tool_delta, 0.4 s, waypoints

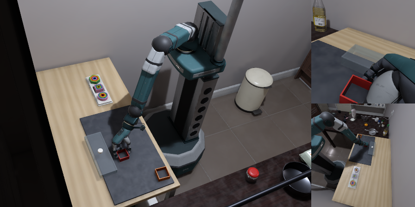R -2 1455 966, 22 88 -42, -89 0 -46, 32, tips 15 13 125, 16 77 126, 6 43 72. Base. Camera 2287, 9 73 67, 99 -12 0

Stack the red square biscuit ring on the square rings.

R502500501512468466485t500504500i500495499m500500497 B500500500
